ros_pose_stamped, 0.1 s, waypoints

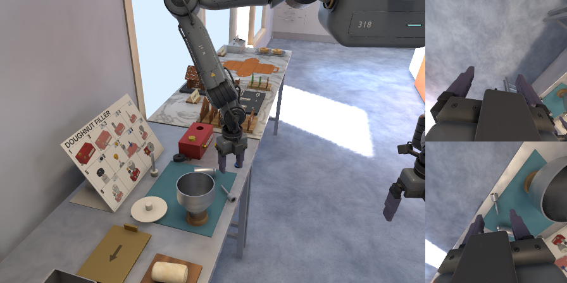R 146 -430 160, 0 0 -100, 51 -86 0, 58. L 463 -6 270, 0 0 -100, 0 -100 0, 94. Base. Camera 1027 -455 827, -84 -4 -54, -5 100 0
right_pose: {position: {x: 0.1461, y: -0.4303, z: 0.1596}, orientation: {x: -0.964, y: -0.265, z: 0.000, w: 0.001}}
right_gripper: {position: 0.0584}
left_pose: {position: {x: 0.4633, y: -0.0057, z: 0.2705}, orientation: {x: -1.000, y: 0.000, z: 0.000, w: 0.000}}
left_gripper: {position: 0.0940}
base: {forward: 0.0000, left: 0.0000, turn_left: 0.000}

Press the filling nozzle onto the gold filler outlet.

right_pose: {position: {x: 0.1453, y: -0.4303, z: 0.1055}, orientation: {x: -0.965, y: -0.260, z: -0.002, w: -0.001}}
right_gripper: {position: 0.0480}
left_pose: {position: {x: 0.4634, y: -0.0056, z: 0.2704}, orientation: {x: -1.000, y: 0.000, z: 0.000, w: 0.000}}
base: {forward: 0.0003, left: 0.0005, turn_left: 0.000}
